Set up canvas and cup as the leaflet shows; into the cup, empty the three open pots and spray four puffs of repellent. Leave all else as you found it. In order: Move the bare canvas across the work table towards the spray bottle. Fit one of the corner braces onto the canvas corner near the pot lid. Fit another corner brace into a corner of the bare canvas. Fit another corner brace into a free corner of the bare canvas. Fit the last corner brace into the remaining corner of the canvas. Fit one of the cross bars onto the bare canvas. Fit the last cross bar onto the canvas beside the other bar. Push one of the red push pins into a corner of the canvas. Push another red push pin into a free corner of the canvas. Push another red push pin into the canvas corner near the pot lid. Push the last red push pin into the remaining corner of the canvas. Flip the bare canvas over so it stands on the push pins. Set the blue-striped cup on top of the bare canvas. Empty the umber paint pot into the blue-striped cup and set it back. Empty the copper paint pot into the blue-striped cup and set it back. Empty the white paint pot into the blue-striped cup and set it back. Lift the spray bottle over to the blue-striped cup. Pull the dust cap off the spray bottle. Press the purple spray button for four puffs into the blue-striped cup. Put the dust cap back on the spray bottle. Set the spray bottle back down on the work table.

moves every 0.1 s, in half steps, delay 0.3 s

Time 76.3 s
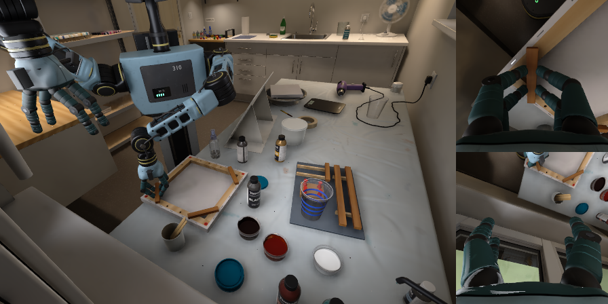C535 R412547354500600500599500483112t519434631i519566631m481566631r481434631e363510409 L425641397498600498596503526008t519512630i519488630m481487630r481512631e490560432

L503508503
L503502503
L503496503
L503492503
L503490503
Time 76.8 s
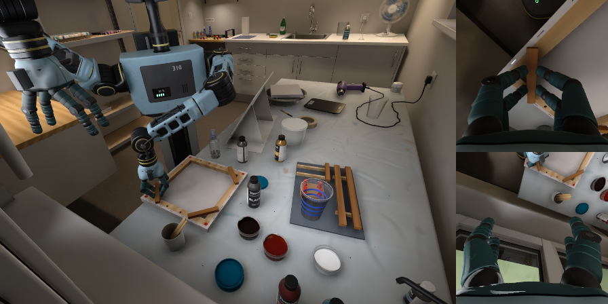C535 R412548353500600500599500483112t519434631i519566631m481566631r481434631e363510409 L425641397498600498596503526008t519512629i519488630m481487630r481512630e490560432

hold
hold
hold
hold
L501502501t500473483i500541468m500541469r500460468
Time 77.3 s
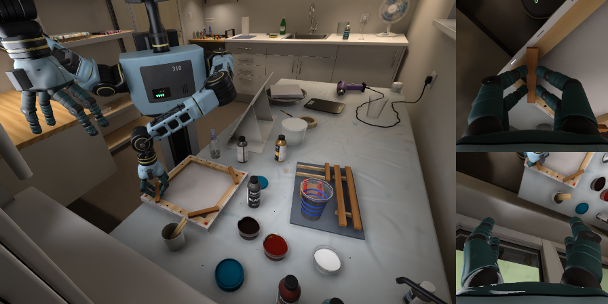C535 R412548353500600500599500483112t519434631i519566631m481566631r481434631e363510409 L425640397498600498596502526008t519512629i519488630m481487630r481512630e490559432

L501506501t500490496i500517493m500516493r500484493
L500508503t500501500i500499500m500499500r500501500
Lt500503500i500497500m500497500r500503500
Lt500504500i500495500m500495500r500504500
L500498503
L501480501t500502500i500497500
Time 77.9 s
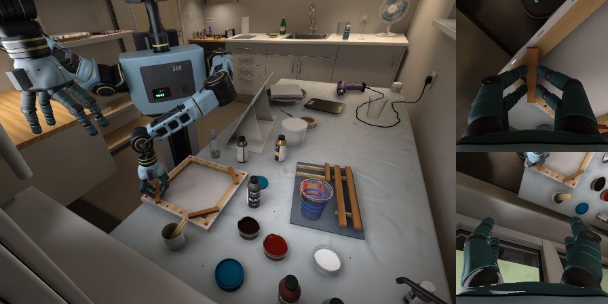C535 R412548353500600500599500483112t519434631i519566631m481566631r481434631e363510409 L425641397498600498596502526012t519514630i519486631m481485631r481514631e490560432

L503456503t500500499i500497500
L514428506500504500500t500501501i500497500m500499500r500504500e523458497
L531412509500508500500t500502501m500498500e540448500
L562420512500520500500t500503502e568448506
L590440515501532499500r500502500e589460514
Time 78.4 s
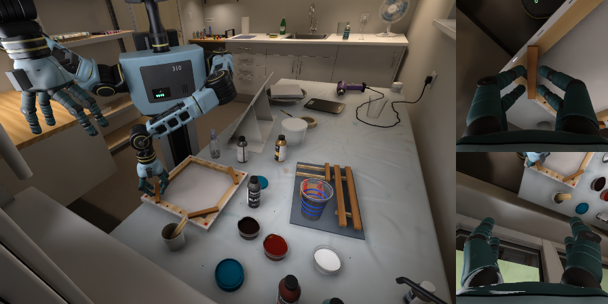C535 R412548353500600500599500483112t519434631i519566631m481566631r481434631e363510409 L425637397498600498596502526019t519517629i519482630m481481631r481517631e490559431

L614462517501542499500t500502500i500499500e602470521
L624472518501546499500t500501500
L628480520500548497500t500501500
L630484521501546496500
L631488523501536496500e604488555
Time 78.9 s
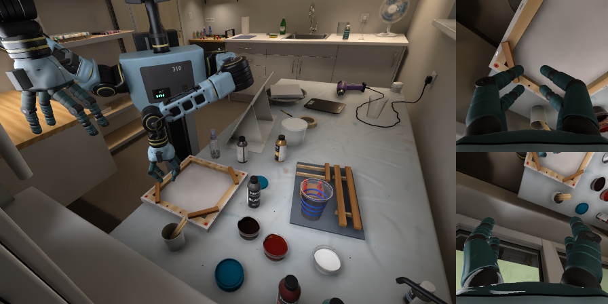C535 R412548353500600500599500483112t519434631i519566631m481566631r481434631e363510409 L440624399498600498600502508024t519520631i519480631m481479631r481521631e505549433

L633492524503522497500e600490562
L634498526501514499500e595492569
L634502526501508499500e588496573
L633504527500508497500e580498576
L631504526500506497500e573500580
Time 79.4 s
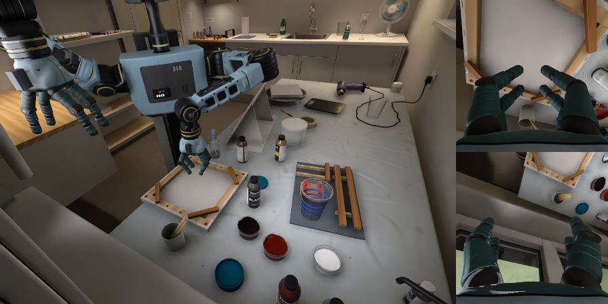C535 R412548353500600500599500483112t519434631i519566631m481566631r481434631e363510409 L467621403499600498598501482025t519521631i519479631m481479631r481521631e527546443

L630504527501506499500e567504583
L631506526501506499500e560508584
L631504526501508499500e554506587
L633506527501508496500
L630504527501508496500
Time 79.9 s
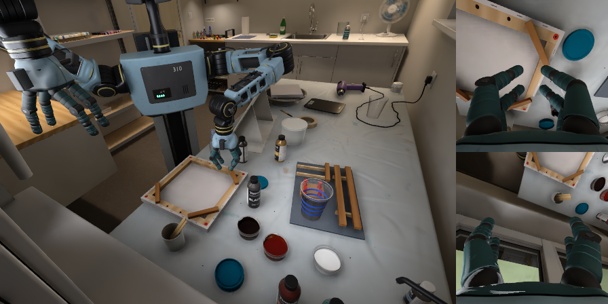C535 R413547353500600500599500483112t519434631i519566631m481566631r481434631e363510409 L496621408498600498597501477025t519521631i519479631m481479631r481521631e547545463

L630504527501506496500
L630504524500506497500
L630504521500506497500
L631502517e513506554
L630502513501504499500
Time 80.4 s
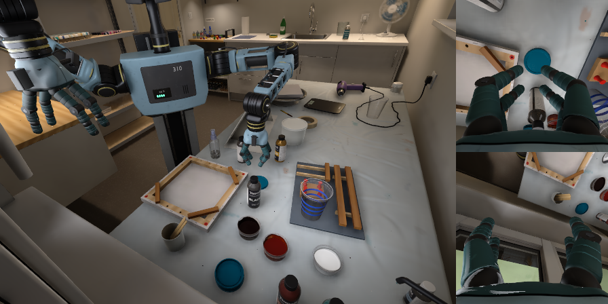C535 R413548353500600500599500483112t519434631i519566631m481566631r481434631e363510409 L521622412500600499596500472025t519521631i519479631m481479631r481521631e555547477

L630500507
L631500503500502497500
L632500500500502497500
L632500500
L632500500e497502483
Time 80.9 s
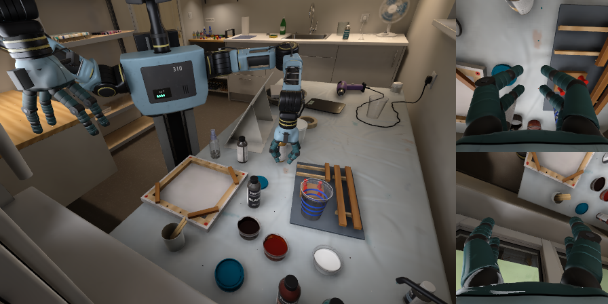C535 R413548354500600500599500483112t519434631i519566631m481566631r481434631e363510409 L548623414499600499595500469025t519521631i519479631m481479631r481521631e558549488

L629500500e495498474
L617498500499502496500e495500469
L602498498
L578498497
L555498499
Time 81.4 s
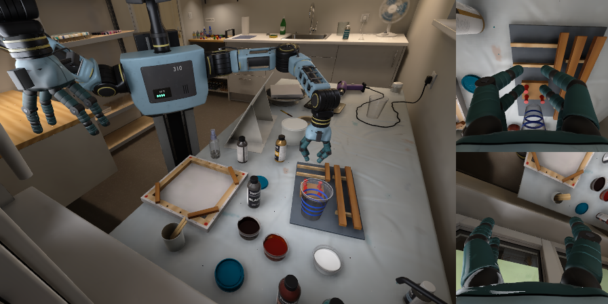C535 R413547354500600500599500483112t519434631i519566631m481566631r481434631e363510409 L575623414499600499595500468025t519521631i519479631m481479631r481521631e558550488

L530498499
L513498499
hold
hold
L499498501500500500500
